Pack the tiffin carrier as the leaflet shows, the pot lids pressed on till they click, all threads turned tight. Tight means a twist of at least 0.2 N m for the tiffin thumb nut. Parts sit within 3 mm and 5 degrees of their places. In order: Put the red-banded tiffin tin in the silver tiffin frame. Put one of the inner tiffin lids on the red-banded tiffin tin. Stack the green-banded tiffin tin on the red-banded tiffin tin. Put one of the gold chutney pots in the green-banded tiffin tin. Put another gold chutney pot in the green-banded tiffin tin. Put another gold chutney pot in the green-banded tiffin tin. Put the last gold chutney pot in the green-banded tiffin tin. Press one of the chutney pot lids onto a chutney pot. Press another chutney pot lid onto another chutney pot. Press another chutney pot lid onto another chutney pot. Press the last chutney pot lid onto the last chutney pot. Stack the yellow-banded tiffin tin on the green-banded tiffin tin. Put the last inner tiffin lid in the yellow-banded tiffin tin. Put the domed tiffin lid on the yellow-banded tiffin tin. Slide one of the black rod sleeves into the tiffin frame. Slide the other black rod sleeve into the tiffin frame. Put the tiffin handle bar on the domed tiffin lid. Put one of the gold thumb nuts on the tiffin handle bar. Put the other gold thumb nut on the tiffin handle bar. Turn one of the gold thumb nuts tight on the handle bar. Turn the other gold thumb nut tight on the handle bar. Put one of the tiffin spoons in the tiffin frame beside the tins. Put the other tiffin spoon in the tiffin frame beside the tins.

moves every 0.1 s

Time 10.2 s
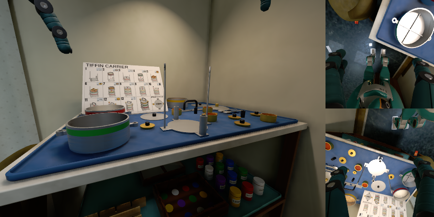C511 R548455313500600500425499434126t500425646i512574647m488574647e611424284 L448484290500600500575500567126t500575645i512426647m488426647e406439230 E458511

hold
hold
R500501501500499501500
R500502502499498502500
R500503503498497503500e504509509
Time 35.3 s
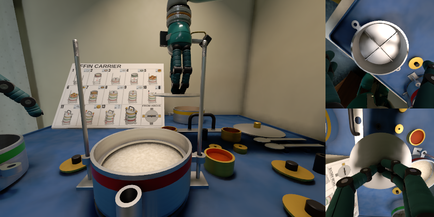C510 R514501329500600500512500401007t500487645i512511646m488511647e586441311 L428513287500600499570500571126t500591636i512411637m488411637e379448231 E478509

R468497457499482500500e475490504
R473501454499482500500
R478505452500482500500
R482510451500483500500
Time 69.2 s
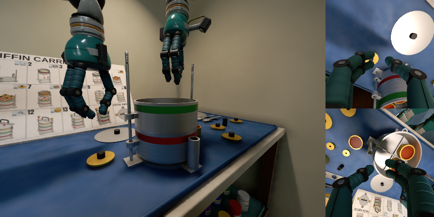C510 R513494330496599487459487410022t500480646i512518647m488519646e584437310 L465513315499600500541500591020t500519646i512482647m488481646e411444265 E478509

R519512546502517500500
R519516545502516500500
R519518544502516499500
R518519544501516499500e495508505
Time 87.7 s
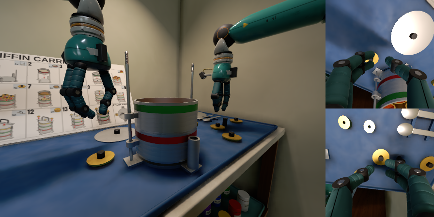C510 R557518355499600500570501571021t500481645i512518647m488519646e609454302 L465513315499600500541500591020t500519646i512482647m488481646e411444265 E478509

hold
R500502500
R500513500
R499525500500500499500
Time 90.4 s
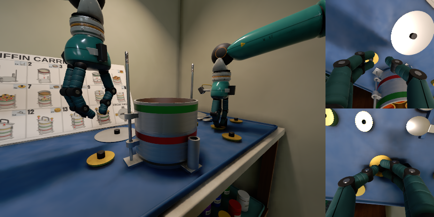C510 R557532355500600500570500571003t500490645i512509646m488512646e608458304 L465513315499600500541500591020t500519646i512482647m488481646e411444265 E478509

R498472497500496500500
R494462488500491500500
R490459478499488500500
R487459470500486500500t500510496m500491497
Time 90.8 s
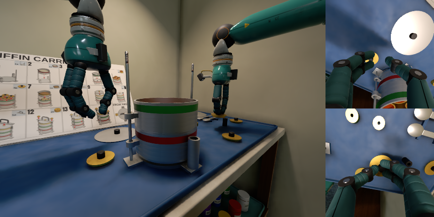C510 R554517350500600500561500579003t500490645i512509646m488512646e610454302 L465513315499600500541500591020t500519646i512482647m488481646e411444265 E478509

R485462465500485500500t500512495i500490496m500490496
R485465463500485500500t500513494i500489495m500489495e502486493
R484467461499485500500t500514493i500488495m500488495e500487495
R482469461499485500500e497489498
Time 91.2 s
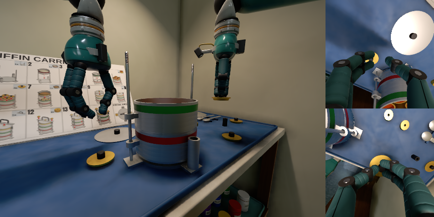C510 R548503336500600500545500589002t500490645i512508646m488512646e612448298 L465513315499600500541500591020t500519646i512482647m488481646e411444265 E478509

R478472461499486500500i500489495e493490502
R473475462499486500500e486489507
R468479465499486500500
R460487472499486500500
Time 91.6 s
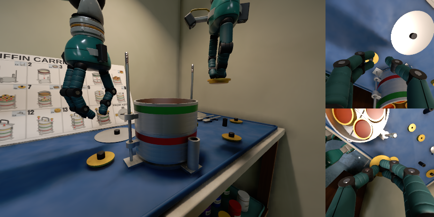C510 R535491318500600500522500598002t500491645i512508646m488511646e606444301 L465513315499600500541500591020t500519646i512482647m488481646e411444265 E478509

R456495480499486500500t500511495i500491496m500490496
R460507491500487500500t500509496i500493497m500492497
R467518498500488500500e471502516
R479525500500491500500
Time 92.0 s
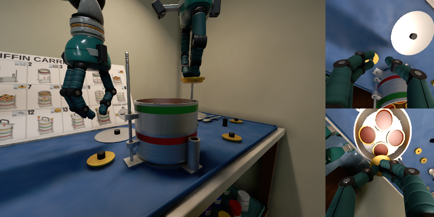C510 R518493313500600499502501600002t500490645i512508646m488512646e592443310 L465513315499600500541500591020t500519646i512482647m488481646e412444265 E478509

R490526501500494501500t500510496i500492497m500491496
R497518500t500509496i500493497
hold
R500500500m500492497
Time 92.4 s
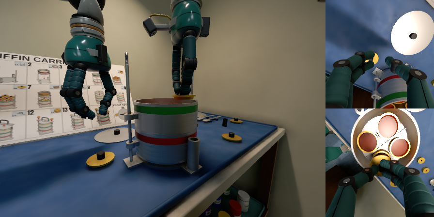C510 R515501313500600499497501600003t500490645i512508646m488511646e590446312 L465513315499600500541500591020t500519646i512482647m488481646e411444265 E478509

hold
R500501500
R500505501501500500500
R500510501503499500500
R500513500
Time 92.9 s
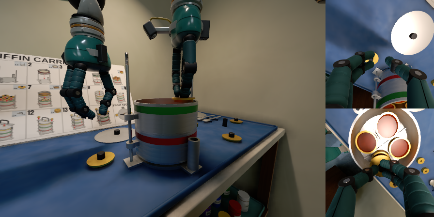C510 R515503314500600501496499600003t500490645i512508646m488512646e590447312 L465513315499600500541500591020t500519646i512482647m488481646e411444265 E478509

R500513500
R501511500
R500509500
R500508500
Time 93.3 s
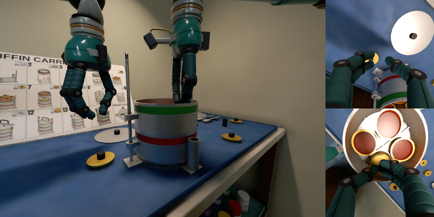C510 R516508314500600502496498600003t500490645i512508646m488512646e590449312 L465513315499600500541500591020t500519646i512482647m488481646e411444265 E478509

R500508500
R500508500
R500509500t500510496i500492497m500490496
Rt500512495i500490496m500489495
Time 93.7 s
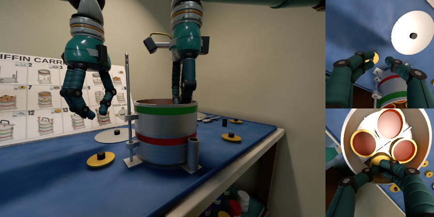C510 R515509314499600503496497600002t500491644i512508646m488512646e590450313 L465513315499600500541500591020t500519646i512482647m488481646e411444265 E478509

Rt500514494i500489496m500489496
R500504501
R501501501
R501500500
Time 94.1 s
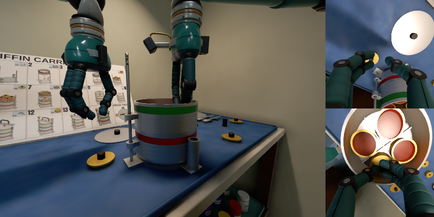C510 R515509314500600502496498600001t500491644i512507646m488512646e590450313 L465513315499600500541500591020t500519646i512482647m488481646e411444265 E478509

hold
hold
Rt500507497i500495498m500494498
R500500501t500499500i500499500m500499500
Rt500498500i500501500m500501500
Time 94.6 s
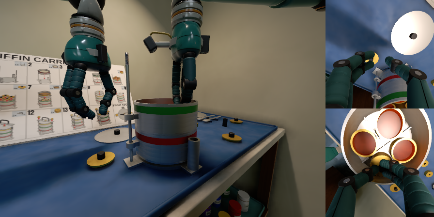C510 R515509314500600502496498600003t500490645i512508646m488512646e590450313 L465513315499600500541500591020t500519646i512482647m488481646e411444265 E478509

R500499500t500498500i500503500m500503500
R500498500t500497500i500504500m500504500
R500495500t500495500i500508500m500505500
R500485500500501501500t500495500i500508500m500505500
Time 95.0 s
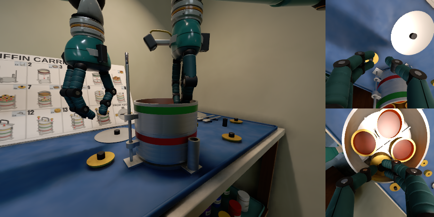C510 R516507314500600502496498600012t500486645i512513646m488517646e590449313 L465513315499600500541500591020t500519646i512482647m488481646e411444265 E478509

R501476499500502501500m500503500e501488495
R503472495500508500500t500498500i500502500m500499500e502483493
R507473491499516500500t500497500i500502500m500499500
R516478492499523500500
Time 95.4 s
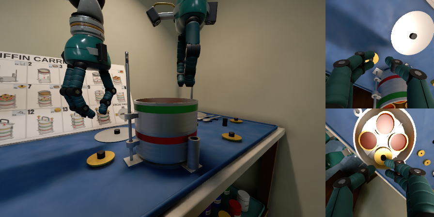C510 R518495311499600502513498599018t500482645i512517646m488518646e592443310 L465512315499600500541500591020t500519646i512482647m488481646e411444265 E478509

R527486497499527500500
R537495505499531501500
R542504512499533501500
R541516518499534500500
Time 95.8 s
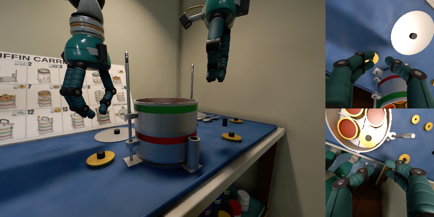C510 R533494314499600501556500583020t500481645i512518646m488518646e605443302 L465513315499600500541500591020t500519646i512482647m488481646e411444265 E478509

R537524522499535500500
R532530525499535500500
R528533527499535500500
R525531525499533500500
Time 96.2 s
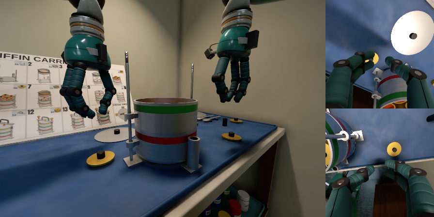C510 R547508324499600499590501543020t500481645i512518646m488518646e615448295 L465513315499600500541500591020t500519646i512482647m488481646e411444265 E478509

R523528522500530500500e508504493
R519524518500525499500
R514519514500520500500
R508512508500511500500
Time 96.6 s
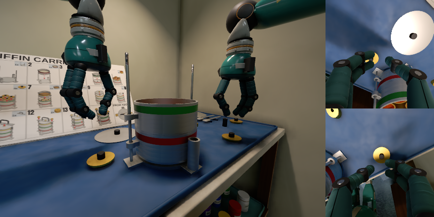C510 R555517331500600499599501512020t500481645i512518646m488518646e618451293 L465513315499600500541500591020t500519646i512482647m488481646e411444265 E478509

hold
hold
hold
hold
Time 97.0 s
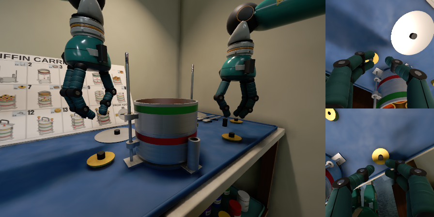C510 R555518332500600499600500509020t500481645i512518646m488518646e618451293 L465513315499600500541500591020t500519646i512482647m488481646e411444265 E478509

R499513501
R498526501
R499530500
R500525500501500500500
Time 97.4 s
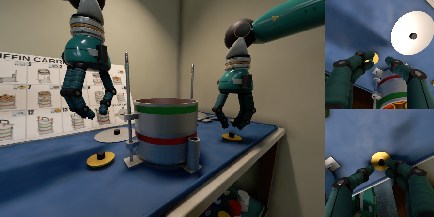C510 R555526332500600499600500509020t500481645i512518646m488518646e617453294 L465513315499600500541500591020t500519646i512482647m488481646e411444265 E478509

R500519500
R500513500
R500506500
hold
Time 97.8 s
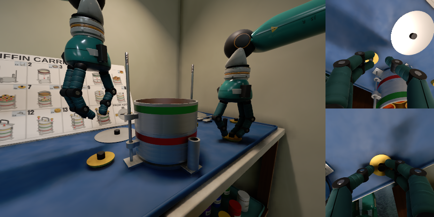C510 R555532332500600500600500509020t500481645i512518646m488518646e617455295 L465513315499600500541500591020t500519646i512482647m488481646e411444265 E478509

hold
Rt500503500i500496500m500496500
Rt500504500m500495500
Ri500495500
Rt500504500i500495500m500495500
Rt500504500i500495500m500495500
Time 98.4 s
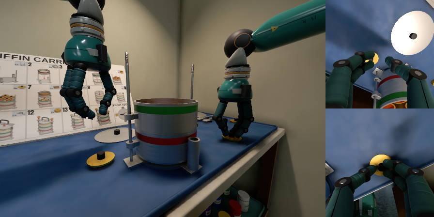C510 R555532332500600500600500509012t500485645i512514646m488514646e617454295 L465513315499600500541500591020t500519646i512482647m488481646e411444265 E478509

Ri500495500m500495500
Rt500504500i500495500m500495500
Rt500502499i500498499m500498499
Rt500508497i500494497m500494497
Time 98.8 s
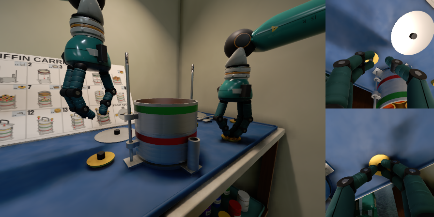C510 R555532332500600500600500509006t500487645i512510647m488510647e617454295 L465513315499600500541500591020t500519646i512482647m488481646e411444265 E478509

Rt500513494i500490495m500490495
Rt500515493i500489495m500489495
Rt500515493i500488495m500489496
Rm500490496
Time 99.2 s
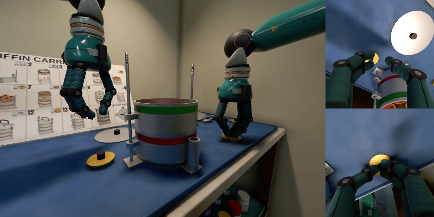C510 R555532332500600500600500509002t500489644i512510646m488508646e617454295 L465513315499600500541500591020t500519646i512482647m488481646e411444265 E478509

hold
hold
R499487500500501499500
R496473498500503499500
R489463492500505500500
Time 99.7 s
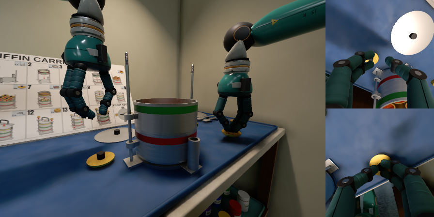C510 R555528332501600500600499508002t500489644i512510646m488508646e617453295 L465513315499600500541500591020t500519646i512482647m488481646e411444265 E478509

R481460485500507500500
R474461480500509500500e489487506
R470464477499510500500
R466465478499510500500
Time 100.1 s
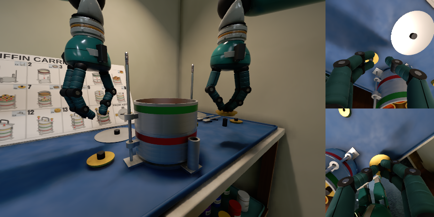C510 R546512325500600500600500497002t500489644i512510646m488508646e613448297 L465513315499600500541500591020t500519646i512482647m488481646e411444265 E478509

R464467481500510500500
R461469486500511500500
R458471492499511500500e463485519
R456478500499511500500e457486519
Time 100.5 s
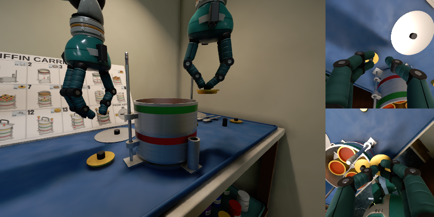C510 R527496318500600500598500479002t500489644i512510646m488508646e599443305 L465513315499600500541500591020t500519646i512482647m488481646e411444265 E478509

R455485507500511500500e456490518
R460498515500510500500e460497516
R467511519500509500500e469503513
R478520515500507501500e480506509
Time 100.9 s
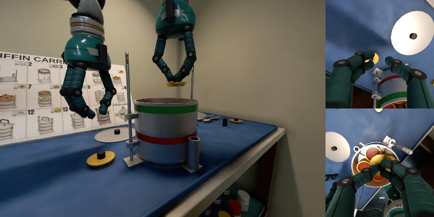C510 R511493323501600499594499466002t500489644i512509646m488508646e582441312 L465513315499600500541500591020t500519646i512482647m488481646e411444265 E478509

R489522509501505501500e490508506
R497515504
R499506501
hold
